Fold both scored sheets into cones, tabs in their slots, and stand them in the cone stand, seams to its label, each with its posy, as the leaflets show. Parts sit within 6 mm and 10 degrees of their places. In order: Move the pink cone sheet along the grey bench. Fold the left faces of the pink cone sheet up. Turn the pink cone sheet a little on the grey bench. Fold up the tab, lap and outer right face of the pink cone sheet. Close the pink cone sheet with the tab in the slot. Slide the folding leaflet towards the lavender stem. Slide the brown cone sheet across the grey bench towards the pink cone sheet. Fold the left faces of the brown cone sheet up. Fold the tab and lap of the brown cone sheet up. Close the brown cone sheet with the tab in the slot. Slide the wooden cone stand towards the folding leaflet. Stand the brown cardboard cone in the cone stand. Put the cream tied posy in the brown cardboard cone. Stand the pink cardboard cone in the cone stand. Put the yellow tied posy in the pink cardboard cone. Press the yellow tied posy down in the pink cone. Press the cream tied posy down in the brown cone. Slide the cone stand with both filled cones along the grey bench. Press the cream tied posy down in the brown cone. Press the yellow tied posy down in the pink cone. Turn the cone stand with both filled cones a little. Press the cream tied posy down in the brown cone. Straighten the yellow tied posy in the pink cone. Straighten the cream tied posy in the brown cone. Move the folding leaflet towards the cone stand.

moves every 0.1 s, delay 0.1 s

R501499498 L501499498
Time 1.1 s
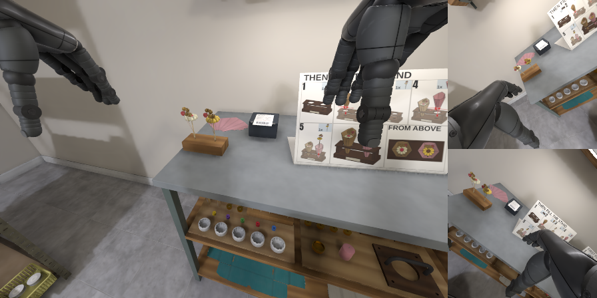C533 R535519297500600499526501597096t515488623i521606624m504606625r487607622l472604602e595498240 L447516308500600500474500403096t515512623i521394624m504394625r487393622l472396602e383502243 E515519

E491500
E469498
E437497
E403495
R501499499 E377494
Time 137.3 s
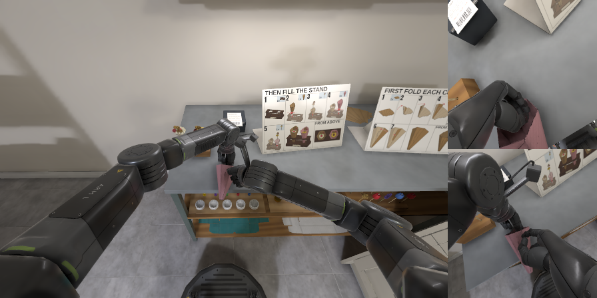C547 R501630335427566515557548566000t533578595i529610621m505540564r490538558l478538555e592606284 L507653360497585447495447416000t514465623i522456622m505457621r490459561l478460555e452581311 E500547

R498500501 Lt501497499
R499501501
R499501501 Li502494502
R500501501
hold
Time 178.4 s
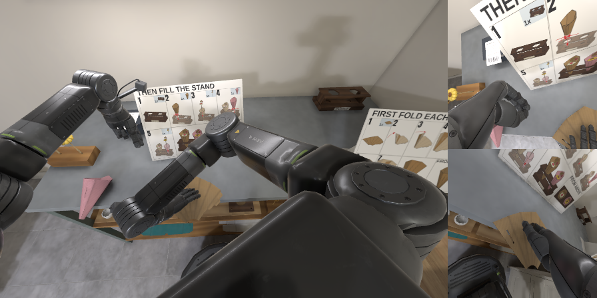C552 R461653294518596477533517593029t555604574i527644597m506652603r482645597l460623585e503583328 L425613346527584452541446427000t515458624i524450625m506450625r490459560l478460554e406560274 E467552

R501471500m500500501e493470509
R501461500m498502498e489456510
R501452499m498502498e488445509
R501451499e489441506
R501465499m499500500e494459503
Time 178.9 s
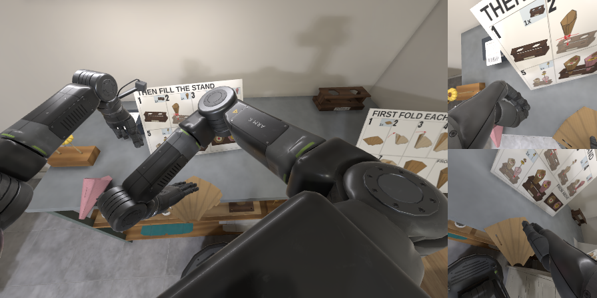C552 R461633294517596477533517593029t555604574i527644597m504651605r482645597l460623585e499560332 L425613346527584452541446427000t515458624i524450625m506450625r490459560l478460554e406560274 E467552

Re498482501
hold
Rm500500499
hold
Rm501500500
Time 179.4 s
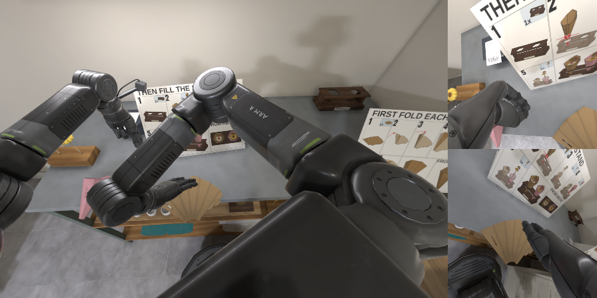C552 R461630294517596476533517593027t555604574i527644597m504648608r482645597l460623585e498556332 L425613346527584452541445427000t515458624i524450625m506450625r490459560l478460554e406560274 E467552

Rm500505494
R501500500
Rm500505494
hold
hold
Rm500499500 B499501496
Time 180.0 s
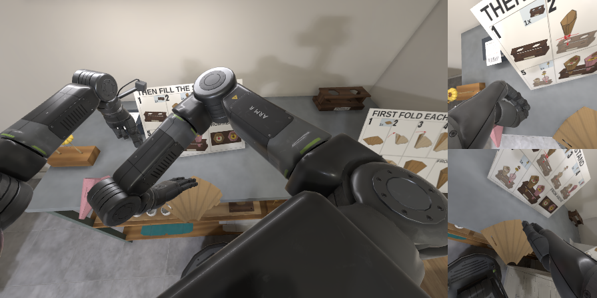C552 R461630295517596476532517593029t555604574i527644597m504651605r482645597l460623585e498556332 L425613346527584452541446427000t515458624i524450625m506450625r490459560l478460554e406560274 E467552

B494504484
R501499499m500499500 B488507467
Rm500506493 B483511452
B480514441
Rm500506493 B477515435
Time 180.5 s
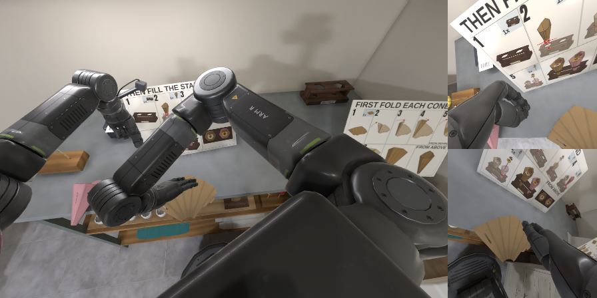C552 R461630294517596476532517593028t555604574i527644597m504649607r482645597l460623585e501556330 L426613346527584452541445427000t515458624i524450625m506450625r490459560l478460554e407560273 E467552

B477515433
Rm500499500 B479515438
B482513447
Rm500503495 B487509461
B492505477
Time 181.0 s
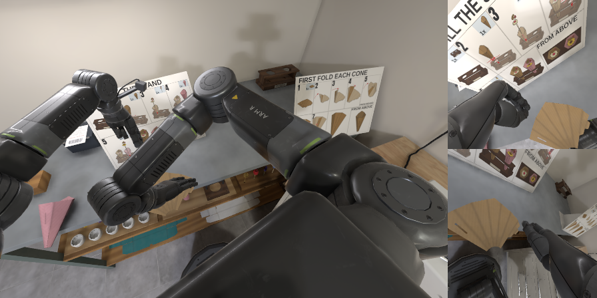C552 R461630295517596476532517593027t555604574i527644597m504647609r482645597l460623585e499556332 L425613347527584453541446427000t515458624i524450625m506450625r490459560l478460554e406560275 E467552

hold
hold
hold
hold
Rm500499500
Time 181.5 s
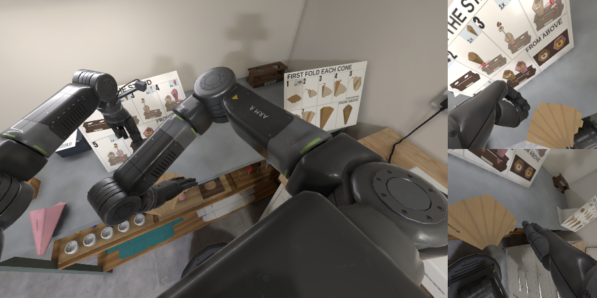C552 R461630295517595476533517593028t555604574i527644597m504650606r482645597l460623585e499556332 L425614346527584452541445427000t515458624i524450625m506450625r490459560l478460554e406560273 E467552

Rm500503496
hold
hold
hold
hold
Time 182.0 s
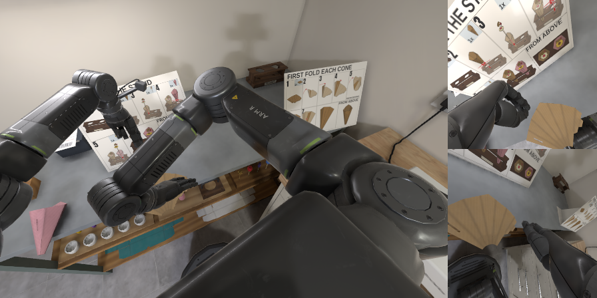C552 R461630295517596476532517593028t555604574i527644597m504650607r482645597l460623585e498556332 L425613346527584453541446427000t515458624i524450625m506450625r490459560l478460554e406560274 E467552

hold
E505500
E526502
E558504
E589505
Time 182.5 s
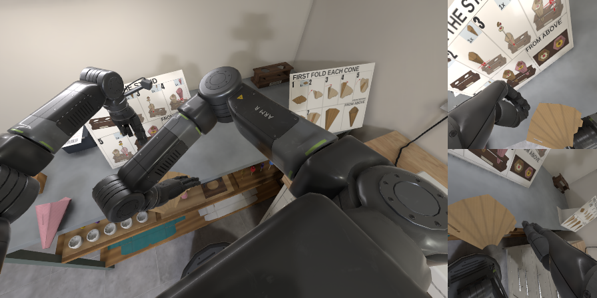C552 R467630298515596475541517590028t555604574i527644597m504650606r482645597l460623585e508556332 L436613353522584450534446423000t515458624i524450625m506450625r490459560l478460554e410560282 E472552

E605506
E599506
E573505
hold
hold
